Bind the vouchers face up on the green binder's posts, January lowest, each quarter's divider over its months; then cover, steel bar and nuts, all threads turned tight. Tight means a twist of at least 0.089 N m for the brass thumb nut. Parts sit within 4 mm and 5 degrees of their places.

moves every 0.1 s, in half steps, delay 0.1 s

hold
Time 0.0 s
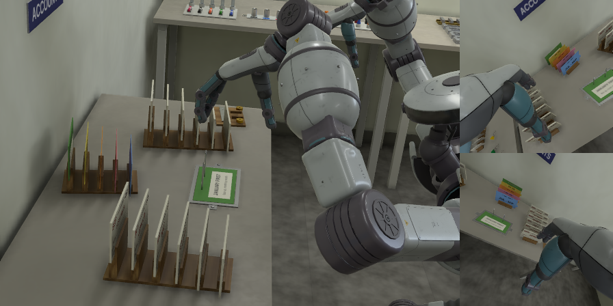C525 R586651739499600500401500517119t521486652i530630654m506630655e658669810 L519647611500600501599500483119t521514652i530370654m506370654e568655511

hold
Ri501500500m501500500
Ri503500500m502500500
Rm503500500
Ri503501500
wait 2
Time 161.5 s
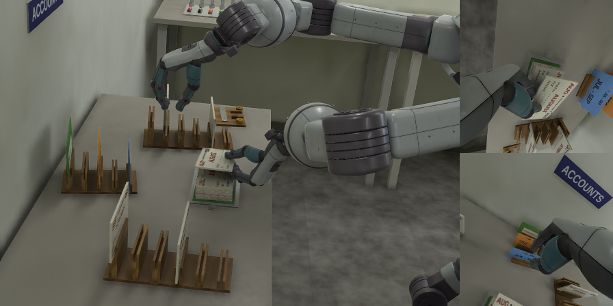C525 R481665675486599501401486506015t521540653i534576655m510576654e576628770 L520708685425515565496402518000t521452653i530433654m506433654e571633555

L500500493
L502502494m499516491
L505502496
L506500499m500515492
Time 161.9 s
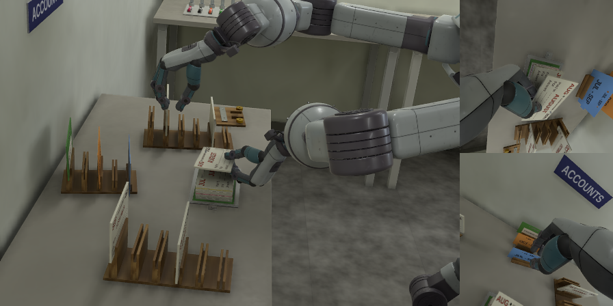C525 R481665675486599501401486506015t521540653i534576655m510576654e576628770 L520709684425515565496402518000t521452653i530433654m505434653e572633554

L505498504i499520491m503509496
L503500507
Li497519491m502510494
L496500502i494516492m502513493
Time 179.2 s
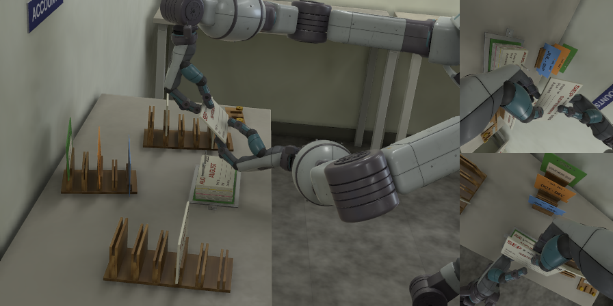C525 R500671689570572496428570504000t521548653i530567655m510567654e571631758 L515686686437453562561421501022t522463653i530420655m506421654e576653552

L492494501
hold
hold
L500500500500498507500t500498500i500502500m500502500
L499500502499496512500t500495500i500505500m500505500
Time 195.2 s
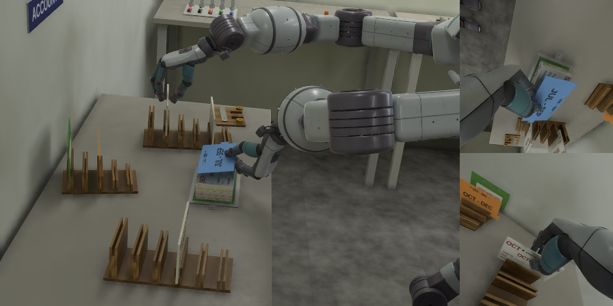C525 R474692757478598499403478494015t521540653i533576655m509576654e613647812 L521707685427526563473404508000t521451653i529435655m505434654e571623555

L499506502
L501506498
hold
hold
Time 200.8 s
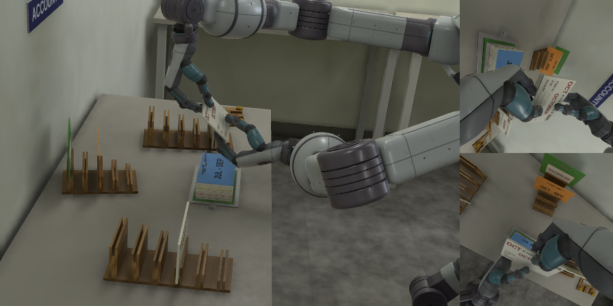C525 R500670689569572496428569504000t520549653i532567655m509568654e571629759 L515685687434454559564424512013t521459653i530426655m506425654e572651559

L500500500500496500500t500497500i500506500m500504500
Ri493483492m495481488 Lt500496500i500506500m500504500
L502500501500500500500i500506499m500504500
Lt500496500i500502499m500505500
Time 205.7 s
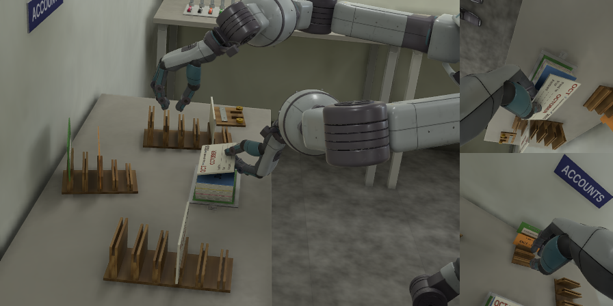C525 R481665675487599501401486506015t522540653i533575654m509576655e576627770 L521707687422525558473404505000t521453653i530435655m505433654e571630556

L501502498
hold
hold
L500498500
hold
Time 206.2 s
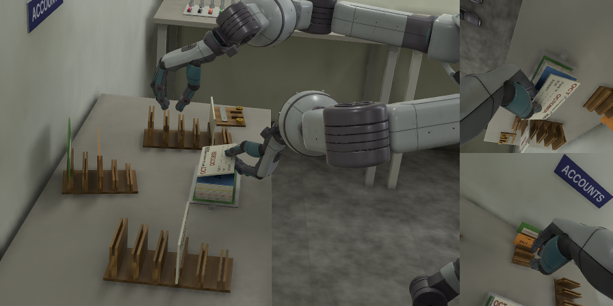C525 R481665675487599501401487506015t522540653i533575654m509576655e576627770 L521707687423525558473404505000t521453653i530435655m505433654e571630556

hold
L500498500
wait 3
Lt505473489i499519492m502508496
L500500500499500502500t502490497i500507498m501503499
L500502500t500501500i499500500m499500500
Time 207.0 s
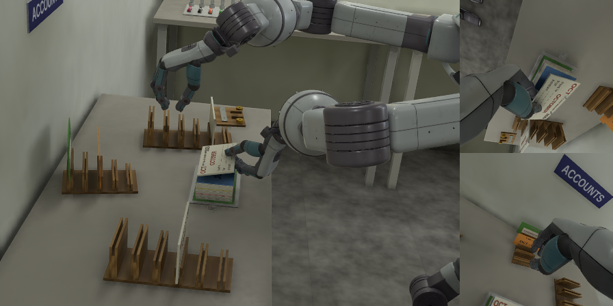C525 R481665675487599501401487506015t522540653i533575654m509576655e576627770 L521707687422525558473404505000t521453653i531435655m506433654e571630556

L500502500500500497500i498499500m499499500
L498500499500500490500i499499499
L498498499499500484500t500500499i500499499m500498499
L503496500498500479500t500502499i500498499m500497499
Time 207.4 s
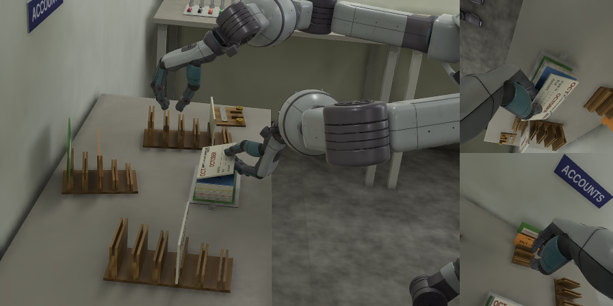C525 R481665675487599501401487506015t522540653i533575654m509576655e576627770 L521707687423528558469405506003t521455653i530432655m505432654e570627556

L507498500499500474500t500506499i500492499m500493500
L516498499498500482500t500509500i500487499m500491501
L526504499500500490500t500507501i500487500m501492501e500488500
L531510498500500497500t500503501i500494501
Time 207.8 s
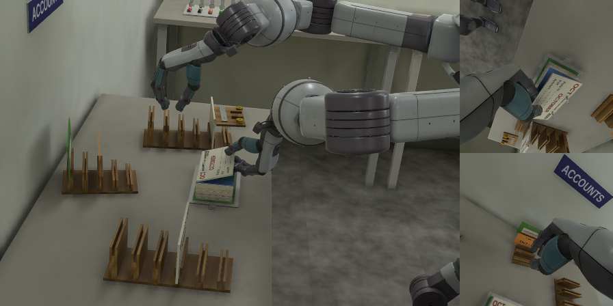C525 R481665675487599501401487506015t522540653i533575654m509576655e576627770 L523707687428539558457410506018t521462652i530422654m505424654e570623557

R500500497 L527514497i500499501
R501502488 L524524498t501499500
R504506471502500501500 L521526498
R509512440e480500459 L524512498
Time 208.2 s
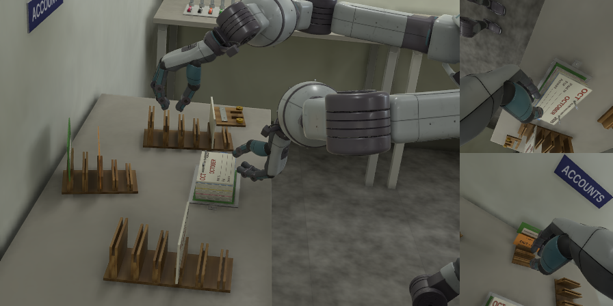C525 R481666673486599500401486506015t522540653i533575654m509576655e575628768 L529710687428539557456410506022t521463653i530420654m506421654e570626556

R513516411500500503500e471500437 L527492497500500503500
R515520390e467504422 L520478497500500510500i500501500
R517522384499500504500e467510415 L510480497502502518500
R517522384e470510412 L498480499502502528500
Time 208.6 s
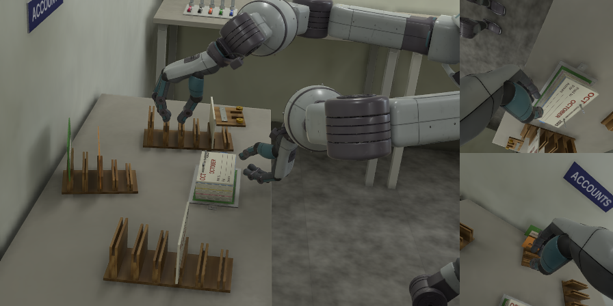C525 R483669656485599501401485506015t522540653i533575654m509576655e569629754 L533709686426536557460409506022t521463653i530421655m506421654e571626555

R517524384502500504500e474510410 L491484499502502536500
R517524384502500504500e476510404 L490482500502502541500
R515522383499500504500e480510402 L488480499504502542500
R517522384499500504500e484510400 L490480497502502541500
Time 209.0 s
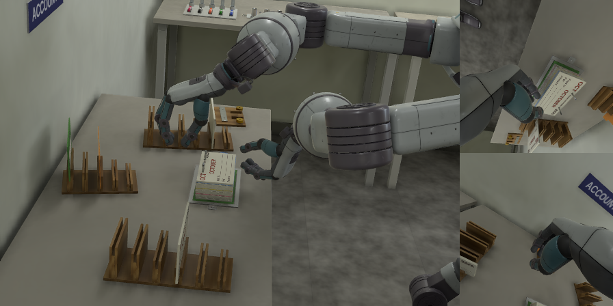C525 R487673633482598502402482506015t522540653i533575654m509576655e564631735 L531705686421517559484402506022t521463653i530421654m506421654e572633553

R517522384499500504500e487510397 L488482496502502541500
R517522384e493510397 L488482499502502541500
R517524384499500504500e497512392 L487484498504502542500
R517522384e502512391 L486480499504504542500
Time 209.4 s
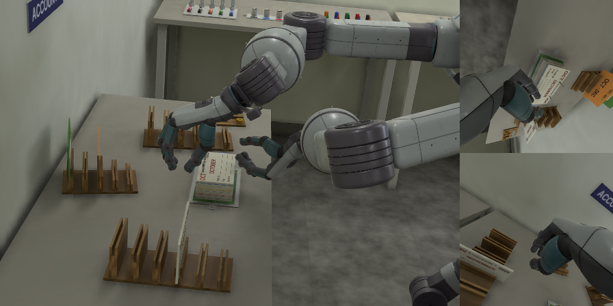C525 R490678610481598501402481506015t522540653i533575654m509576655e563632714 L528700686421494561511401505022t521463653i530421654m506421654e573641552

R518530390501500506500e507518394 L487484498502504541500
R514538409e510520411 L487482498502502541500
R511548434e509524435 L487484498502502541500
R505542466 L486484499504502540500
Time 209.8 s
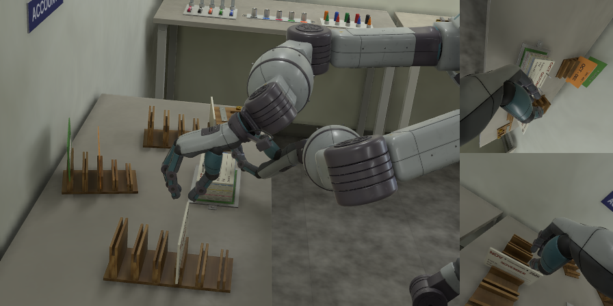C525 R493684589478598502403478506015t522540653i533575654m509576655e565636695 L526695685427471562539408503022t521463653i530421654m506421654e575649552

R501532488 L483486500503502537500
R500514500 L489488502502502528500
L493494500500502520500
L498496499
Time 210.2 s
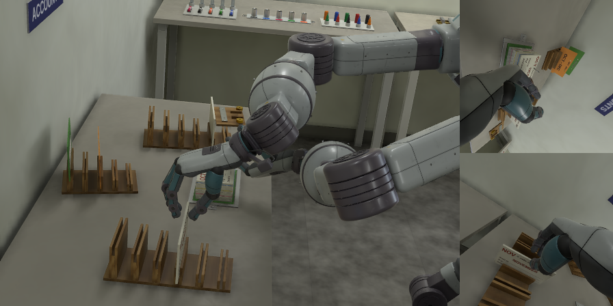C525 R493690586478597502403478506015t522540653i533575654m509576655e566639694 L523691685436455563559419502022t521463653i530421654m506421654e576654552

hold
hold
hold
hold
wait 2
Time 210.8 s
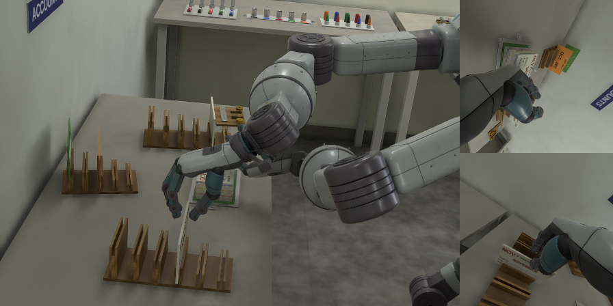C525 R493690586478597502403478506015t522540653i533575654m509576655e566639694 L523691685438453563561421502022t521463653i530421654m506421654e576654552

hold
L499502502
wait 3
R500504500
R500512500
R501520498
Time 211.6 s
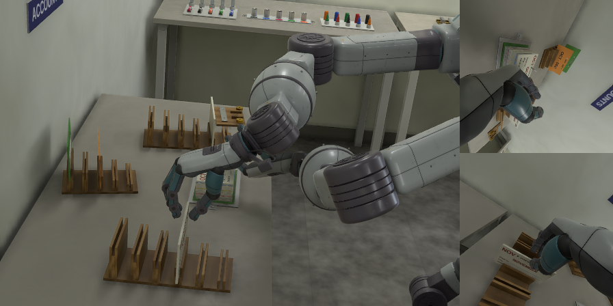C525 R493690586478597502403478506015t522540653i533575654m509576655e566639694 L523691685438453563561421502022t521463653i530421654m506421654e576654552

R501526498
R501530498
R500530500
R500522500
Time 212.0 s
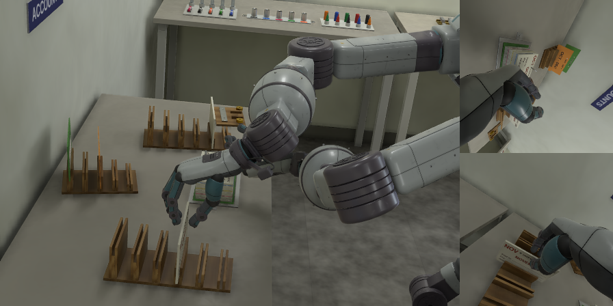C525 R493696586478597502403478506015t522540653i533575654m509576655e566643693 L523691685438454563561421502022t521463653i530421654m506421654e576654552

R500514500
R500508500
hold
hold
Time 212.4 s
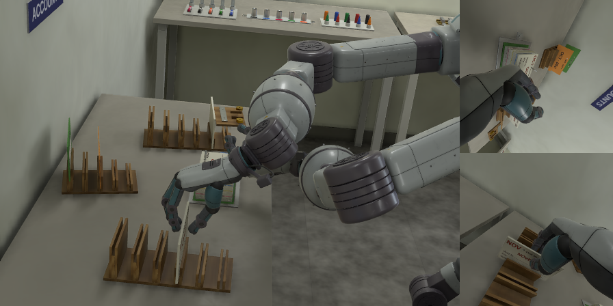C525 R493698586478597502403478506015t522540653i533575654m509576655e566644693 L523691685438454563561421502022t521463653i530421654m506421654e576654552

hold
R497500500499500494500t500503500i500497500m500496500e500492497
R496500499499500487500t500504500i500496500m500495500
R494498501498500482500t500504500i500496500m500494500
R497500500498500482500t500504500i500495500m500494500
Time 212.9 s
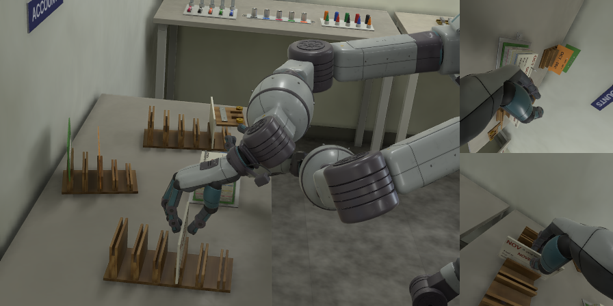C525 R493698586483599501402483506009t522543653i533572654m509572655e566643692 L523691685438453563561421502022t521463653i530421654m506421654e576654552

R496498502t500504500i500496500m500494500
Rt500504500i500495500m500495500
R500500500500500500500t500499500i500495500m500499499
R500500500t501513496i499495498m499493496
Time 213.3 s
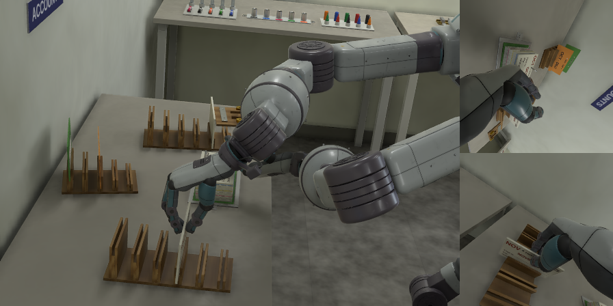C525 R493698586489599501401489506002t522545654i534568655m510567656e566643692 L523691685438454563561421502022t521463653i530421654m506421654e576654552

R500498500t503527489i497489495m498487493
R500492500t505538482i496485492m498482490
R499476502
R500458507i497483492m500482490
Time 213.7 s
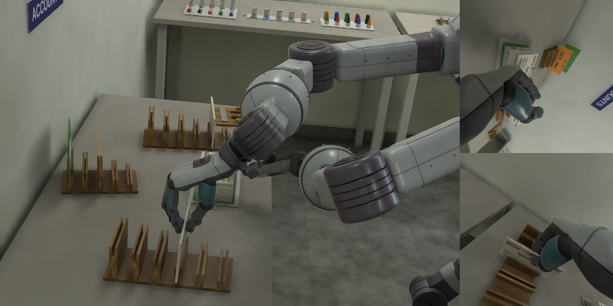C525 R493697586489599501401489506000t521548652i532566654m504566654e566642692 L523691685438454563561421502022t521463653i530421654m506421654e576654552

R501440526m505482490e491468526
R502434546m504482490e487458545
R503436568501500496500t504535484 L500500500
R504444584500500490500
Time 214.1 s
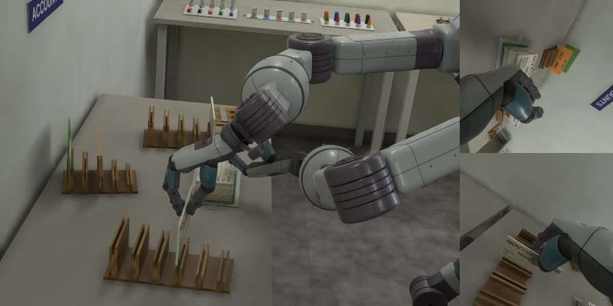C525 R493686592489599501401489506000t523548652i534567654m508566654e564636701 L523691685438453563561421502022t521463653i530421654m506421654e576654552

R503456598498500482500
R503472608499500474500t502535484m497483491e496490591
R503482616498500469500e501492594
R505484617499500467500e505494590
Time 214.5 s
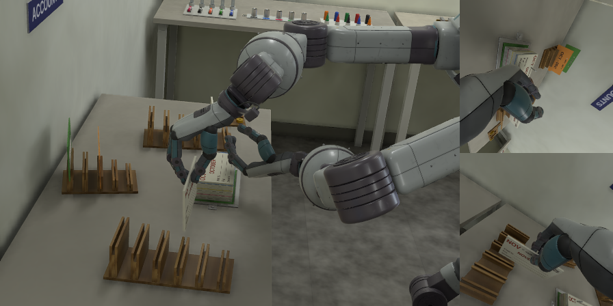C525 R495678612502600500400502506000t523548653i534567654m511566654e563634719 L523691685438454563561421502022t521463653i530421654m506421654e576654552

R505486617497500466500e507500583
R505488617498500464500e510504579
R504490618498500464500e510502571
R504490618499498467500e511500567
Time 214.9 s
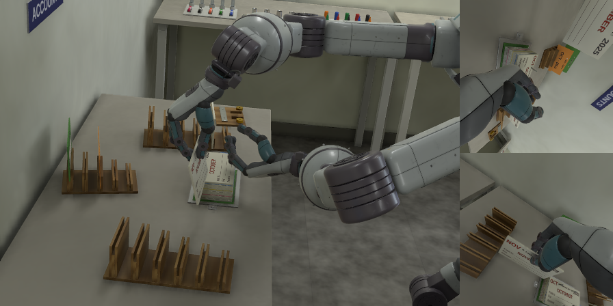C525 R496675635524597498403524506000t523548653i534567654m512566654e565634735 L523691685438454563561421502022t521463653i530421654m506421654e576654552

R505490617499498467500e513500564
R505490617497500466500e514500559
R503488616498500464500
R505492617498500464500
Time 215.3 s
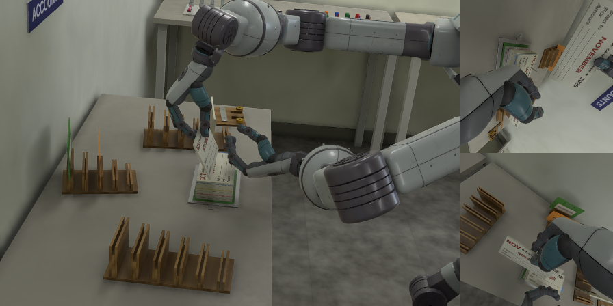C525 R498673658544590497411544505000t523548653i534567654m512566654e567634748 L523691685438454563561421502022t521463653i530421654m506421654e576654552

R505492617497498466500
R504494614499500467500e512494538
R503492598498500472500e512472535 L497496500
R504492577499500477500e509468526 L493492500
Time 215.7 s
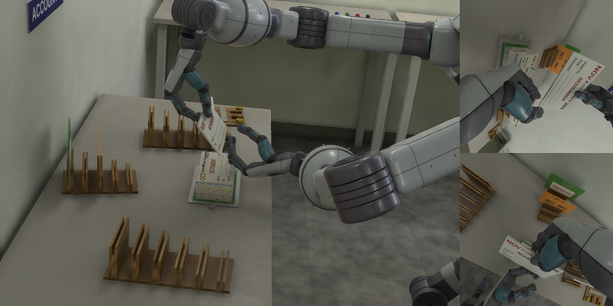C525 R500671680563578496423563505000t523548653i534567654m512566654e570633756 L523691685438454563561421502022t521463653i530421654m506421654e576654552

R503496547501498486500e505480513 L483484500
R500500520 L474478501
R499502504 L469474502
L469472502
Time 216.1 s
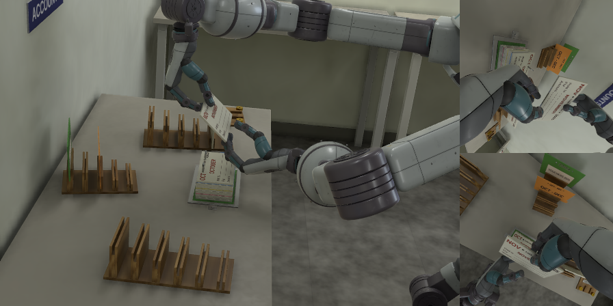C525 R501670689569572496428569504000t523548653i534567654m512566654e571630758 L519688685438453563561421501022t521463653i530421654m506421654e575651552

L476478502
L484484501
L493492500e496490505
L496496499
